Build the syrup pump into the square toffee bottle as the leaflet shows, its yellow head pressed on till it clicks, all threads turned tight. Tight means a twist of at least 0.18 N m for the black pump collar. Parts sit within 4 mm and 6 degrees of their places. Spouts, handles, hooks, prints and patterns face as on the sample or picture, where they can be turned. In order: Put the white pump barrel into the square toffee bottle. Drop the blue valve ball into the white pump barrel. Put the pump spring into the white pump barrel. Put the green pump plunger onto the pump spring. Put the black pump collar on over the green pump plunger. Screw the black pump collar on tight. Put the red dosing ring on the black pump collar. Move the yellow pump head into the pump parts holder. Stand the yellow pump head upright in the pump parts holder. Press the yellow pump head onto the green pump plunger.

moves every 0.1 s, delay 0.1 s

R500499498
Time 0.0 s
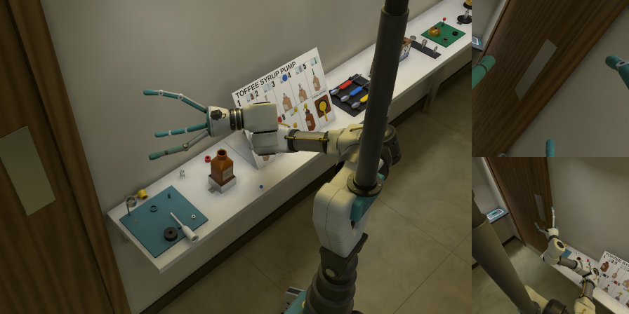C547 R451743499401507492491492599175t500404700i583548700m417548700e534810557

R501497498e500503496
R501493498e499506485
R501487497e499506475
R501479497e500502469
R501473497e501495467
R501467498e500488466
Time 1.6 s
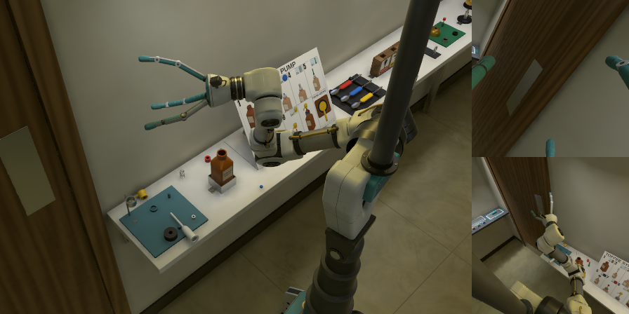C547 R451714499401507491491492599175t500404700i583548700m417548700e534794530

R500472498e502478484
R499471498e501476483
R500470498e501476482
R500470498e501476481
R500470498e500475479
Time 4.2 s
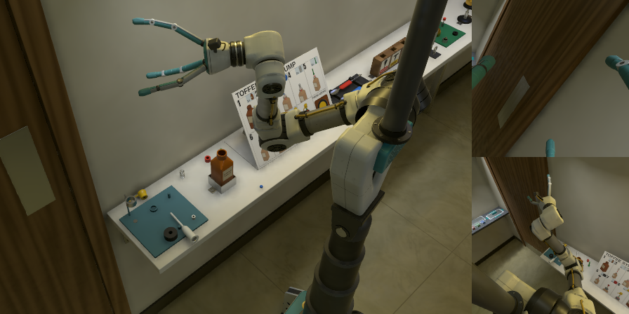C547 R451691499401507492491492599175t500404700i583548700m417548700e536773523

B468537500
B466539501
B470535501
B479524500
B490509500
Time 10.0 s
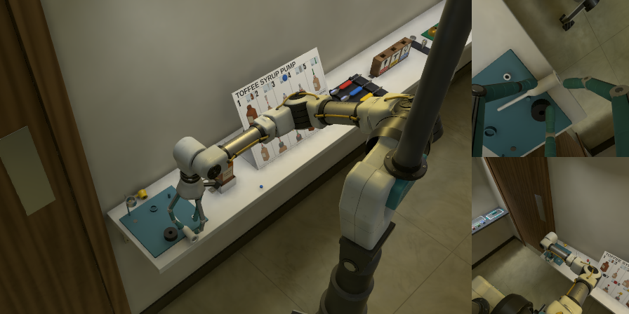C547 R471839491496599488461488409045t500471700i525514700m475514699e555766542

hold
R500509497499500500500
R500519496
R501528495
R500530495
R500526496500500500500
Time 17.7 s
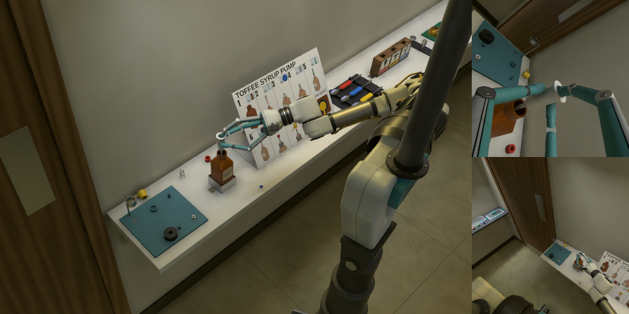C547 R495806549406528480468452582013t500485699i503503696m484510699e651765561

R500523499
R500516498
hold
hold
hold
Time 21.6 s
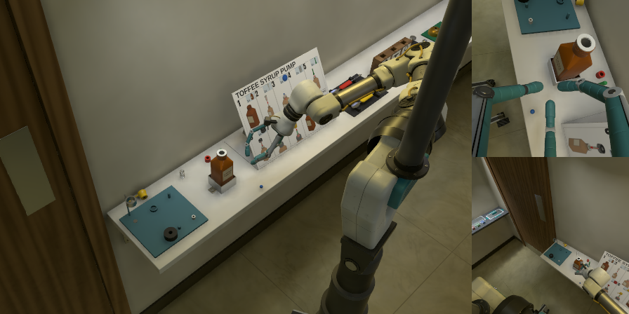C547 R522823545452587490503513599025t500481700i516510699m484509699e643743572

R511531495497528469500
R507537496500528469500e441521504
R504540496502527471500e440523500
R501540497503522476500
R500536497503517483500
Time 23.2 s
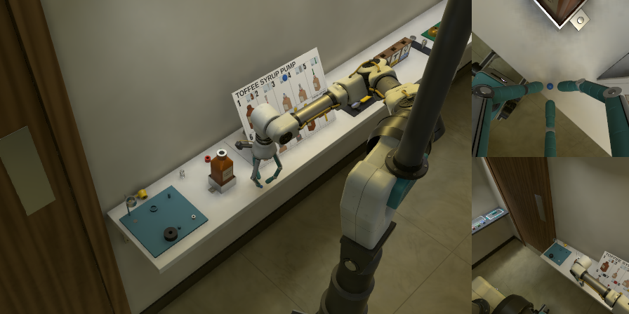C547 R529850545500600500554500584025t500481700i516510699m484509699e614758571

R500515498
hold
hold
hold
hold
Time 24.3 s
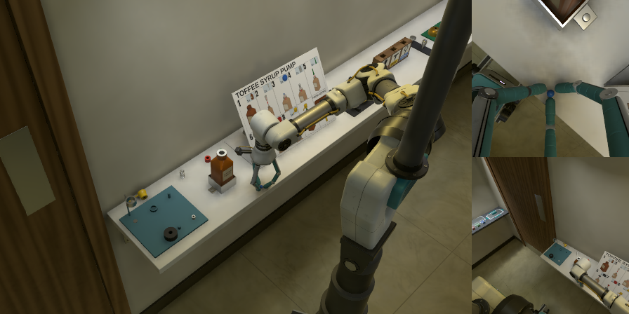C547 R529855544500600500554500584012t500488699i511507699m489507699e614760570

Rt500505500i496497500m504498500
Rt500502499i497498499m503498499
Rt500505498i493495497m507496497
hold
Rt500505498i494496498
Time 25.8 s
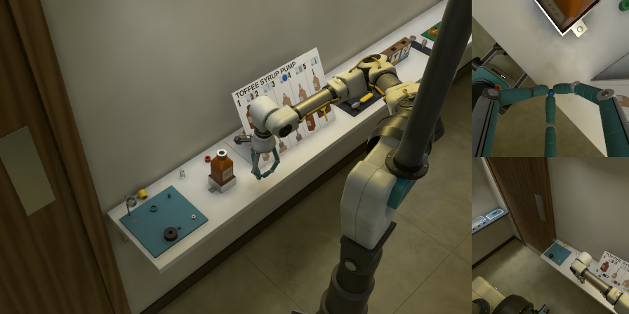C547 R526836545500600500543500590008t500491699i509506699m491506699e611751574

R451442505500478499500
R442451506500478500500e448477498
R438458506500479500500
R441467506500483500500
R449476505500487500500
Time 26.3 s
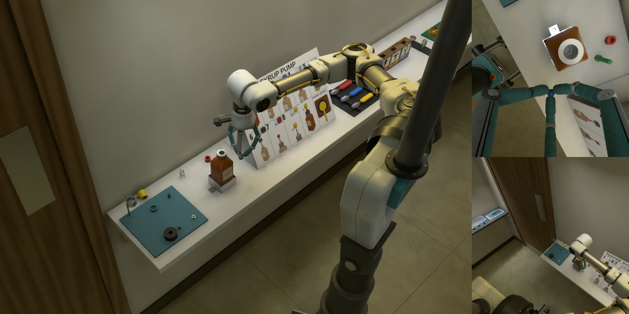C547 R506816548500600500515500599008t500491699i509506699m491506699e592742573

R465492503500491501500
R480505501
R492510500501497501500
hold
hold
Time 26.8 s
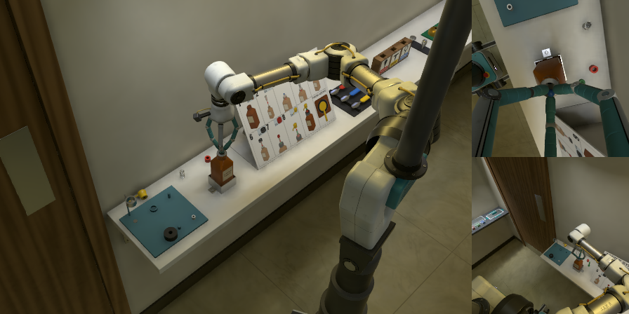C547 R495814549500600500505500600008t500491699i509506699m491506699e584742571

hold
hold
hold
R501499497
R501500496
R501500495
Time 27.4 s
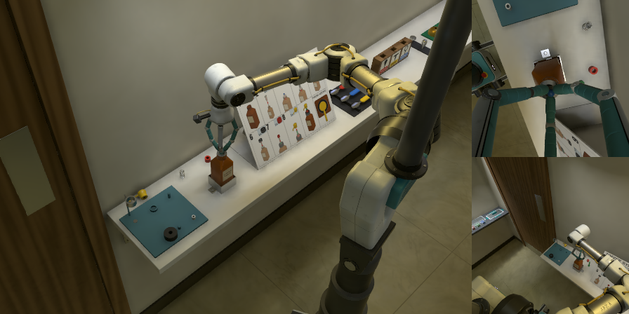C547 R495815549500600500504500600008t500491699i509506699m491506699e584742571

R501499496
hold
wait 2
Rt500503499i495497498m505497498
Rt500501500i498499500m502499500
Rt500499500i501500500m499500500
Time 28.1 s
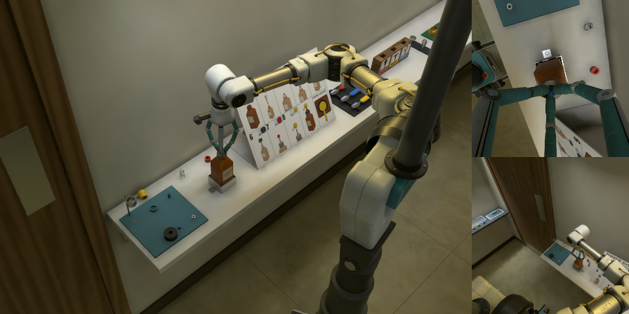C547 R495815548500600500504500600008t500490699i509506699m490506699e584742571

Rt500499500i501501500m499501500
Rt500498500i502501500m498501500
Rt500498500i502501500m498501500
Rt500495500i504502500m496502500
Rt500495500
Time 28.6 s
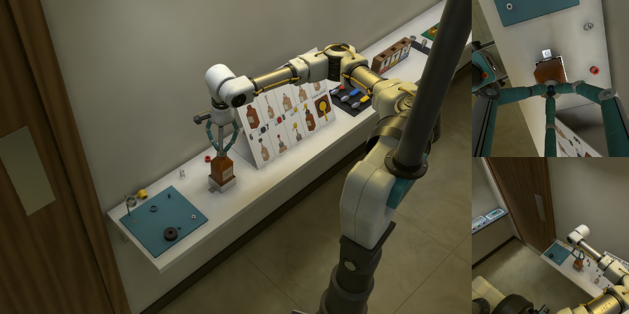C547 R495815548500600500505500600014t500487699i512507700m488507700e584742571

hold
hold
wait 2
R498492499500498500500t500496500i504502500m496502500
R492487500501494500500
R478490503502487501500
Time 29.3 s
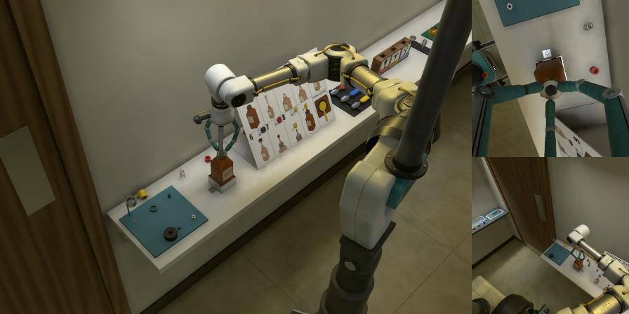C547 R494813549500600500503500600028t500480699i518510700m482510700e583742571

R462500505503478502500t500499500
R447512508504467502500e460498482
R437520510506458503500e454499477
R435530510508451503500e454503473
R440539509509449503500e457509471
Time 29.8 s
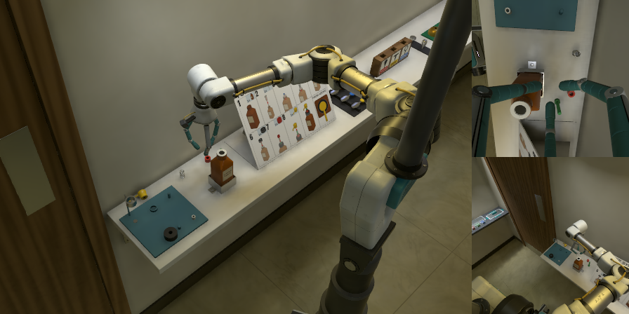C547 R475818552496600504461494592030t500479699i519511700m481511700e568741564

R452550507510450503500e464517472
R465558505509455502500e475522475
R479556503508466501500e486523480
R490548502505478501500e492521486
R496530501503488501500
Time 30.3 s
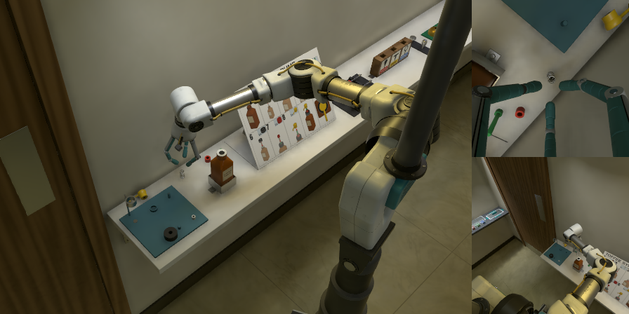C547 R460838555490599511419486557030t500479699i519511700m481511700e558748554

hold
R500505499501498501500
R501501499
hold
hold
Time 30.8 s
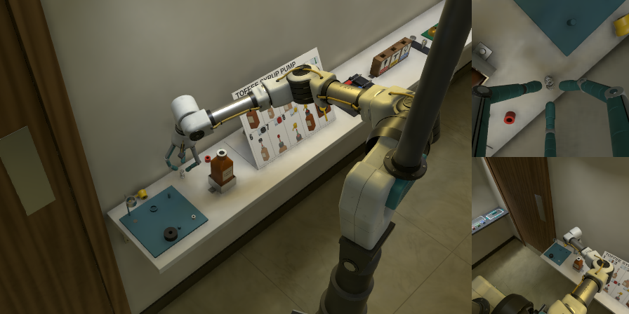C547 R460842556489599512417484553030t500479699i519511700m481511700e558750554

hold
hold
R500507499
R499515500
R498521500
R497521500
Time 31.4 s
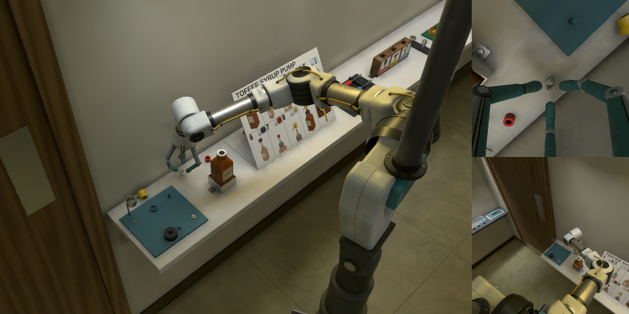C547 R460846556489599512417485553030t500479699i519511700m481511700e557752552

R498517500
R499513500
R500508500
hold
hold
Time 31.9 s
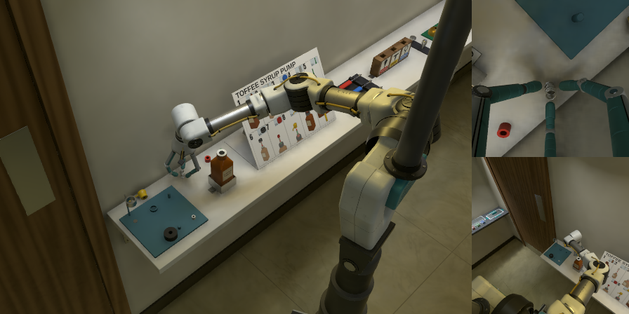C547 R459851557489599512417485553030t500479699i519511700m481511700e556754550

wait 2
Rt500505500i496497500m505497500
hold
Rt500505500i496497500m505497500
Rt500505500i495498500m505497500
Rt500505500i495498500m505497500
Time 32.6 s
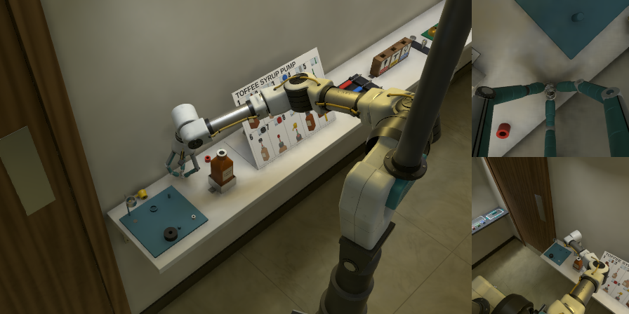C547 R459851557489599512417484553019t500485699i514508700m487508700e556755550

Rt500505500i495498500m505497500
Rt500503499i496497498m505497498
Rt500506497i491494495m510494495
Rm510495495
Ri491495497
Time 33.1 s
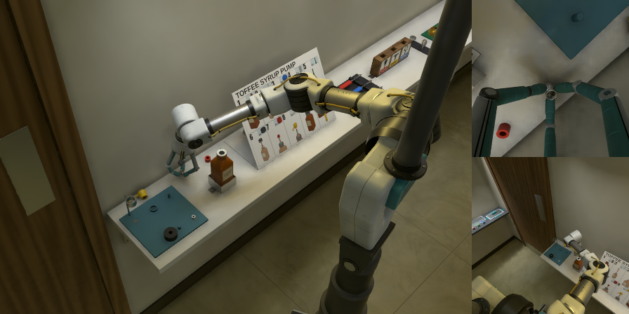C547 R459851557489599512417484553013t500487699i512507699m489506699e556755550

Rm509496497
hold
hold
R502486497501499500500
R504473495500496500500
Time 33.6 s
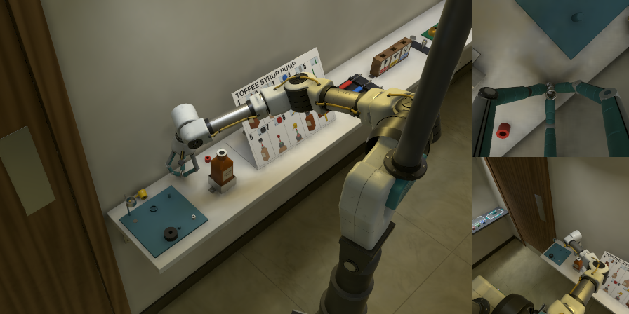C547 R459851557489599512417484553013t500488699i512507699m489506699e556754550

R509455491500490500500e513477521
R515444487499482499500e518470526
R522437483500475499500e523466530
R527435481499470498500e528465530
R533437481499466498500
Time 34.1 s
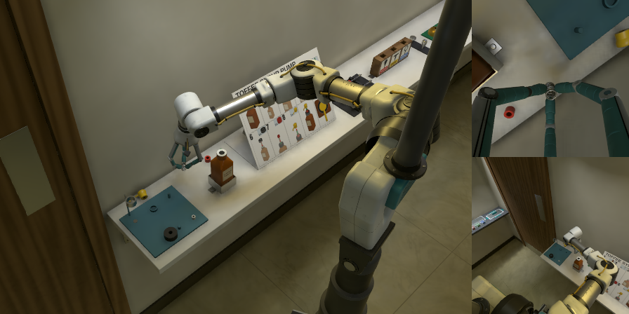C547 R463833553487599510408484536013t500488699i512507699m489506699e564744560

R538440482499464499500
R545445482500463499500
R551451483500463500500
R558459485500464500500
R560467489500467500500e555481523
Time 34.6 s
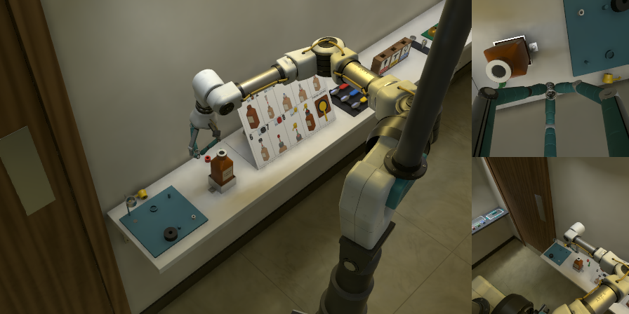C547 R479812546485599503402485489013t500488699i512507699m489506699e581733571

R553478496500473500500e550485518
R541488504500479500500
R521498512500485500500
R505506515499489500500
R497507513
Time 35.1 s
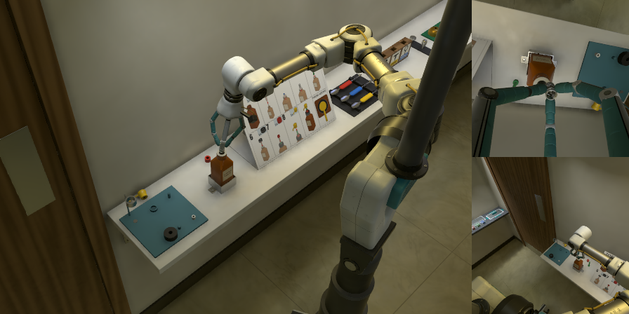C547 R496805546483599498411484458013t500488699i512507699m489506699e595730576

hold
hold
hold
R500499498501500500500
hold
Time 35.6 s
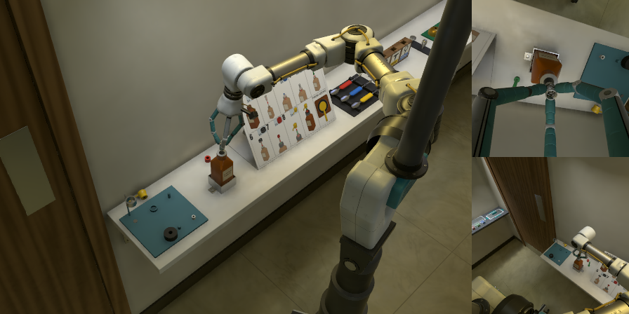C547 R495807549483599496412484455013t500488699i512507699m489506699e595730576

hold
R499501498502500497500
R498504497503500495500
R497507497
R498509497
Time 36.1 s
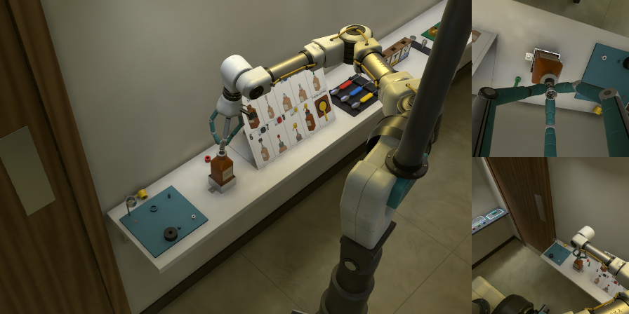C547 R495808549486599499412487454013t500488699i512507699m489506699e592730575

R499510498501500499500
R501511498m509497497
R501511498
R500510498
R500507498
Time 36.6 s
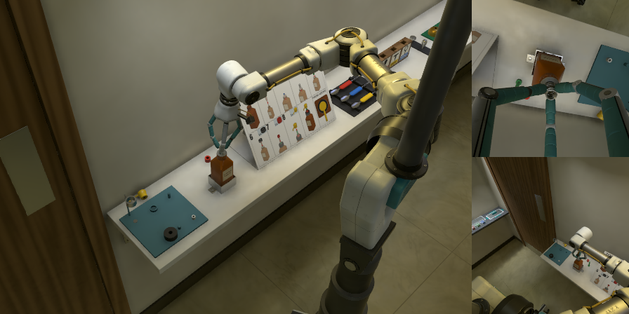C547 R495813549488599500412489454013t500488699i512507699m489507699e591732575

hold
hold
hold
hold
Rt500502499i495498498m504498498
Rt500499500i500500501m500500501
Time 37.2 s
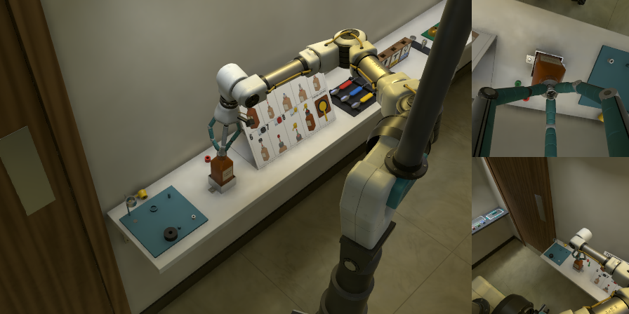C547 R495814549488599500412489454014t500487699i512507699m489507699e591733575

Ri501500500m499500500
Rt500499500i502501500m499501500
Rt500498500i502501499m499501499
Rt500497500i502501500m498502500
Rt500496500i503502500m496502500
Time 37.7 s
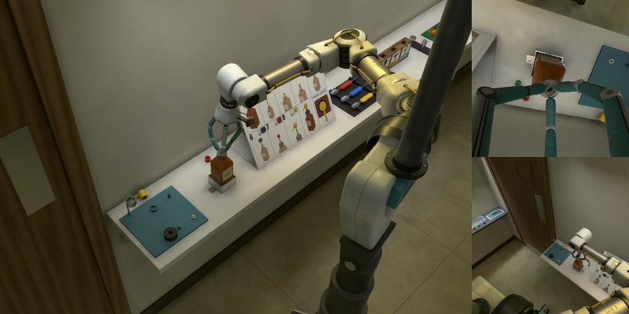C547 R495814549488599500412489454020t500484699i515508699m487508699e591733575

Rt500497500
Rt500498501m497501500
Rt500498501
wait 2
R500493502500501500500t500503499i497498499m503498499
R500489508500504499500t500508497i491495497m509495497
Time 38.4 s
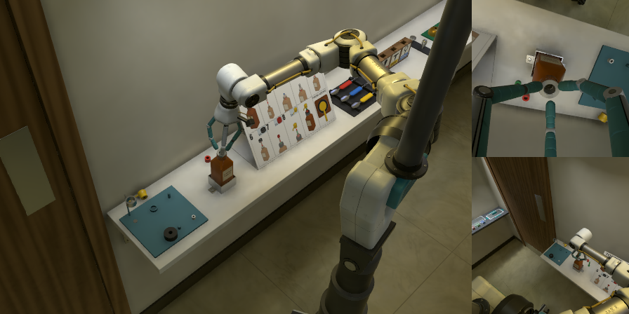C547 R495814549488599500412489454026t500481700i517509699m483510699e591733575

R499492522500509498500t500503499i497499499m502498499
R498502536499515496500t500498501i502501501m498501501
R496514550498523495500
R495524558498529493500e490505496
R496537553499531493500
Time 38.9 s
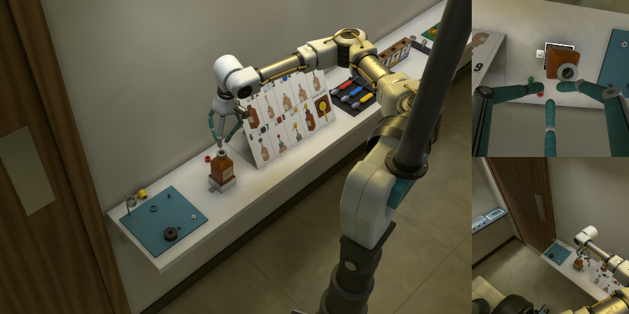C547 R494816563493600500404493474023t500482699i515509699m485509699e590733574

R497546542500530493500
R498548526500523495500
R499541513501515497500
R500527504
R501514500501503500500
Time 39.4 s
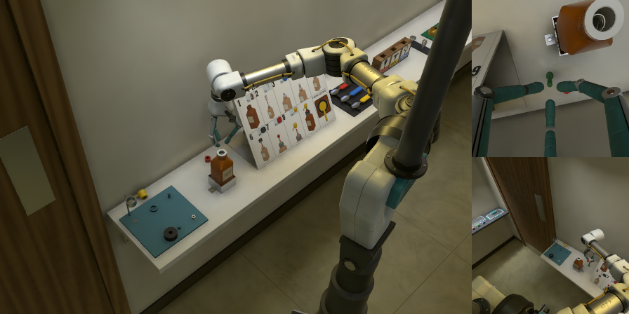C547 R493832575500600500400500503023t500482699i515509699m485509699e584740571

hold
R500500498
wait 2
R500507498
R500515498
R500522498
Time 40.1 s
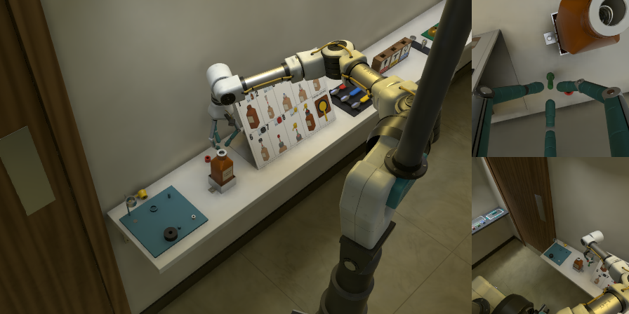C547 R493835575500600500400500504023t500482699i515509699m485509699e583741571

R500522499
R500518499
R500513499
R501508498
hold
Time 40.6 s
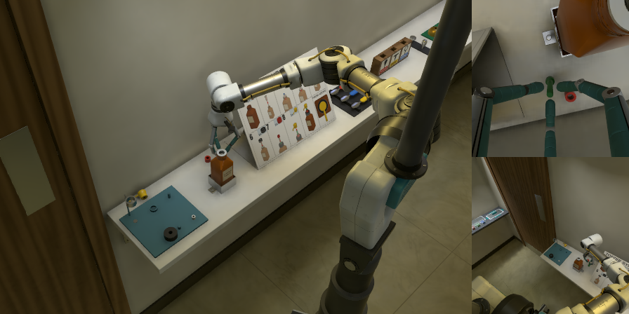C547 R493842575500600500400500504023t500482699i515509699m485509699e582745569

hold
R500499499
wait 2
Rt500502500i498499500m502499500
Rt500505500i496498500m504498500
hold
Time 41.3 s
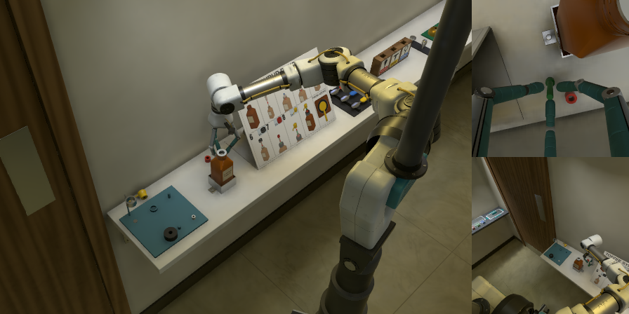C547 R493843575500600500400500504018t500485699i514508699m487508699e582745569

Rt500505500i496498500m504498500
Rt500505500i496498500m504498500
Rt500505500i496498500m504498500
Rt500505500i496498500m504498500
Rt500503498i496497498m504497498
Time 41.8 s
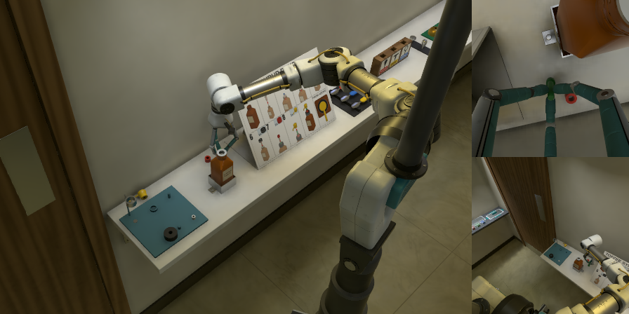C547 R493843575500600500400500504008t500491700i509506700m491506700e582745569

Rt500509496i487492494m512492494
Rt500515493i480488490m520488490
Rt500517493i479488490m521488490
hold
hold
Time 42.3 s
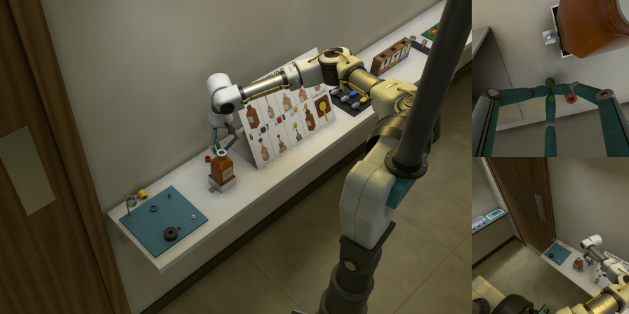C547 R493843575500600500400500504004t500493698i508504699m492505699e582745569

R501485498500499500500t500515494i479488490m521487490e501490503
R501469498500497500500
R500448496500492500500
R501435492500487500500
R501426486500482500500
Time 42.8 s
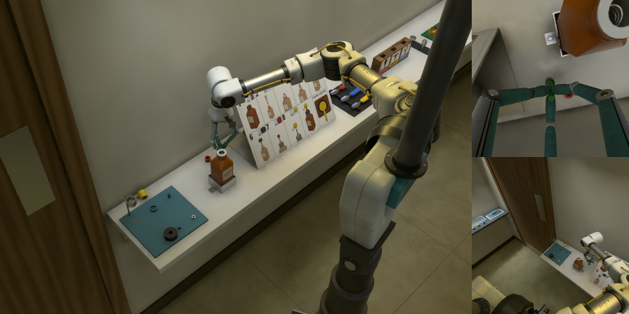C547 R493831574500600500400500498004t500493698i508504699m492505699e584739572

R501425478500478500500e507465508
R502428468500476499500
R502434457500475499500
R503442449500477499500
R503452447500480499500
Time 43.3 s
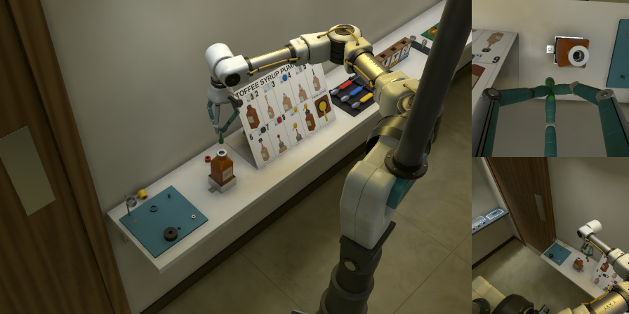C547 R494805562499600500405500467004t500493698i508504699m492505699e585726574

R503471454500485499500
R502489464499490499500
R501499478
R500501489499497500500
Ri478489490
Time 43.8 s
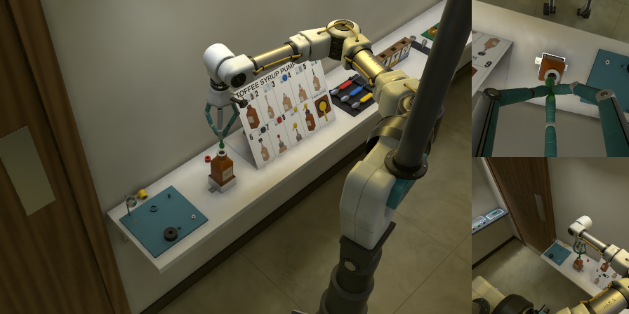C547 R494798549500600500411500454004t500493698i508504699m492505699e583724573

hold
hold
R502505498499500503500
R504509498499500505500
R504511498499500506500
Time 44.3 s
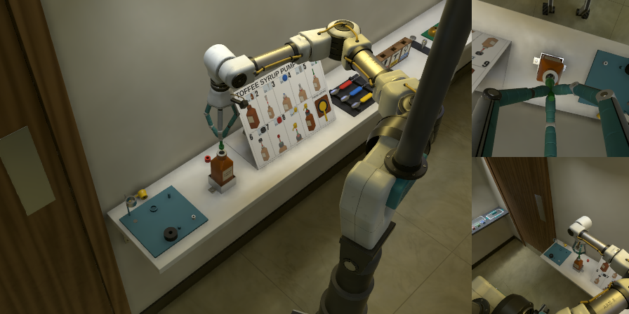C547 R495800549498600499411498454004t500493698i508505699m492505699e585725574

R503510498e510505503
R501509498
R500508498
R500508498
R500508498
